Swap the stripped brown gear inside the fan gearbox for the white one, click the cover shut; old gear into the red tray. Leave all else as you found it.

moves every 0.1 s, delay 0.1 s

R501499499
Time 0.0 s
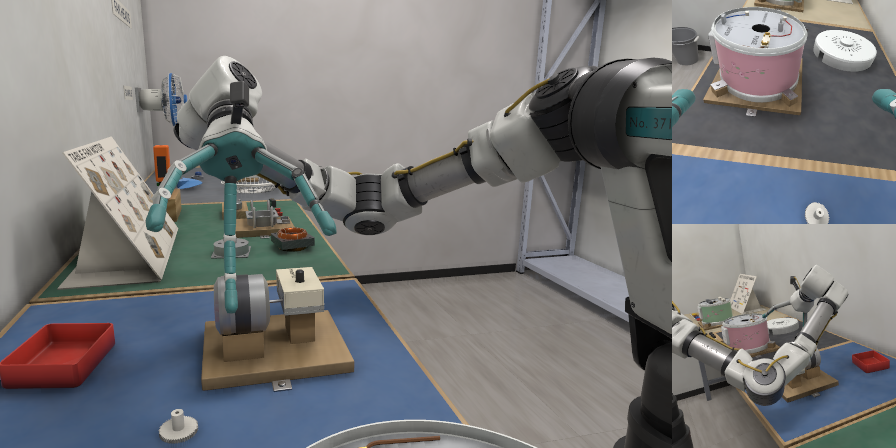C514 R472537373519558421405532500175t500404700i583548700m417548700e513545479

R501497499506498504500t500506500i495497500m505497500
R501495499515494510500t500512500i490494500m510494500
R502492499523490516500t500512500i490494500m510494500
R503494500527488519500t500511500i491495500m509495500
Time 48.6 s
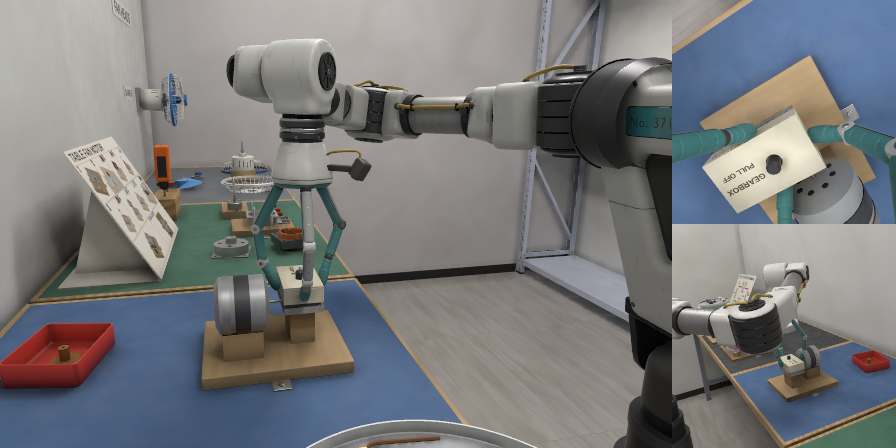C514 R484561414498600499426498433055t500465698i526516699m469519699e515504496

R501505499
R501507499
R501509500t499527494i474483491m534474487
R501511500
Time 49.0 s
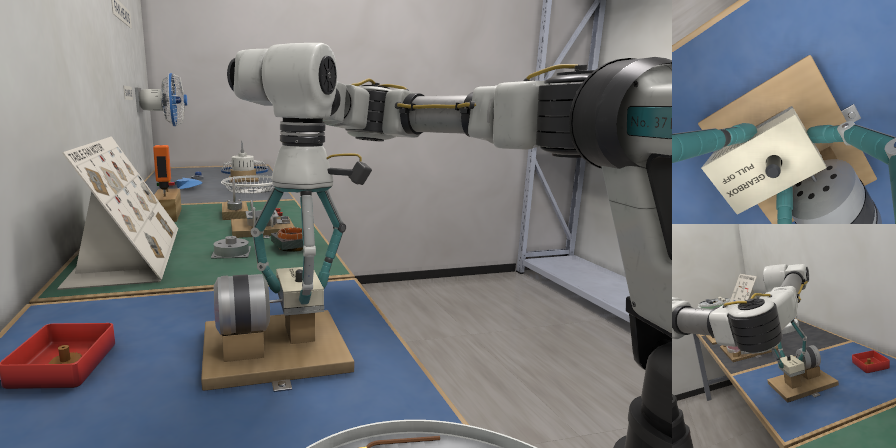C514 R484563414498600499426498433055t500465698i526515699m469519699e515503496

R501512499
R501514499t500528493i469482488m535479488
hold
hold
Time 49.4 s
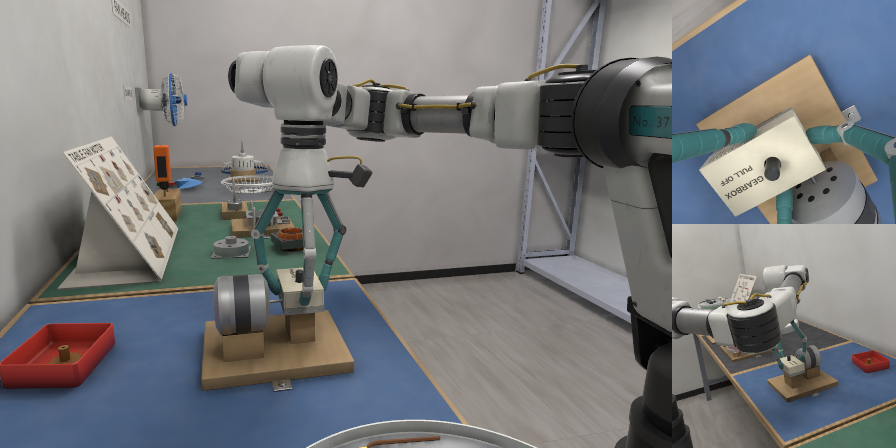C514 R484563413498600499426498433053t500465698i524514697m469519699e515504496

R500506502
R500502502
R500499502
R500497502
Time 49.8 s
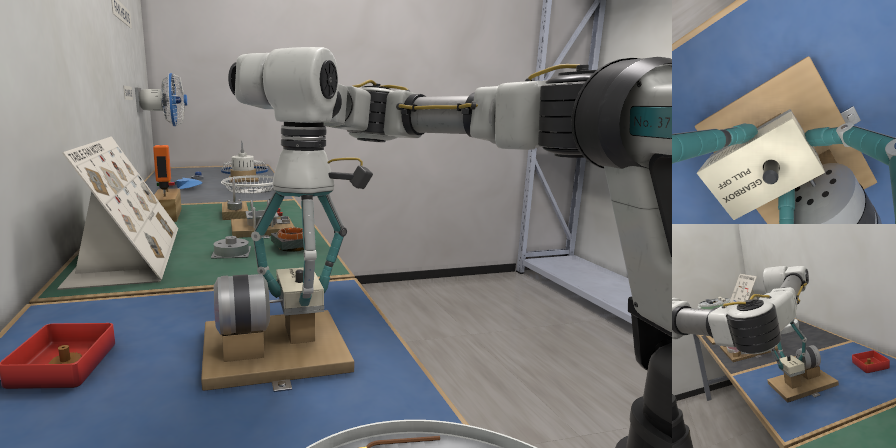C514 R485564413498600499426498433052t500466698i522514696m470520699e515504496

hold
R501497501
hold
hold
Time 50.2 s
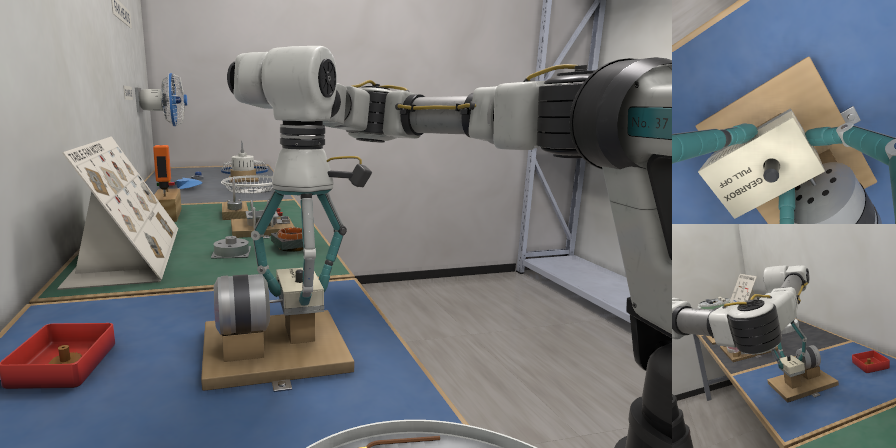C514 R485563413498600499426498433052t500466698i523515697m470521699e516504497

R500497501t500520495i478486493m526482492
Rt500507499i492495499m509494499
R500496501t500499500i501500500m499500500
Rt500499500i501500500m499500500
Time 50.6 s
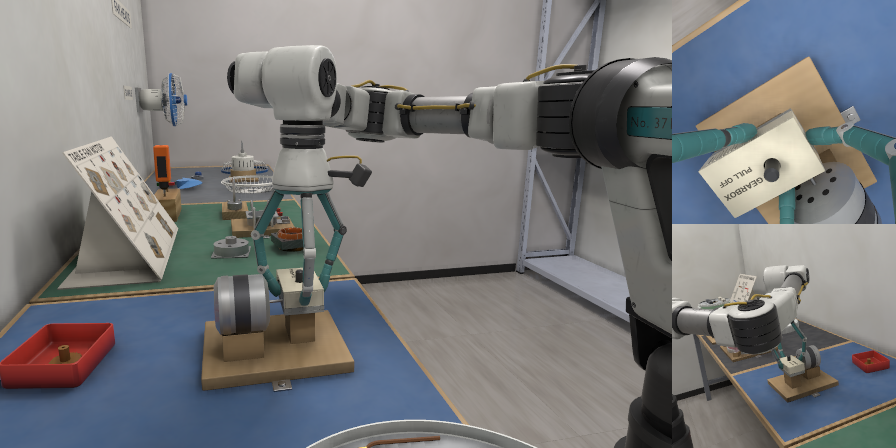C514 R485563413498600499426498433054t500465698i524515698m469521699e516504497

R500496501t500499500i501500500m499500500
R501495500t500499500i500500499m498501500
R501487500t500495500i505503500m495502500
R502477499500500502500t500490501i512507501m492502500
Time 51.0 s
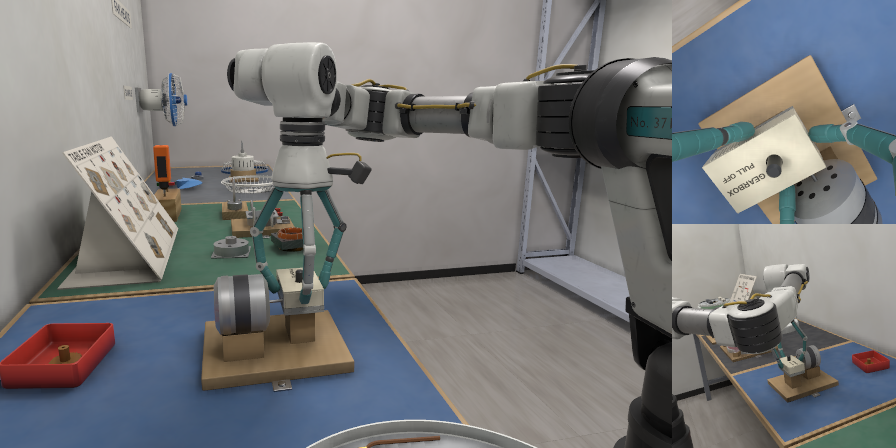C514 R484562414498600499426498433060t500462699i527517698m467523699e516503497

R506464500500500508500t500492501i512507502m494501500
R511456500499500514500t500497500i507503501m497499500
R519456501498500520500t500501500
R524461502497500521500t500501500
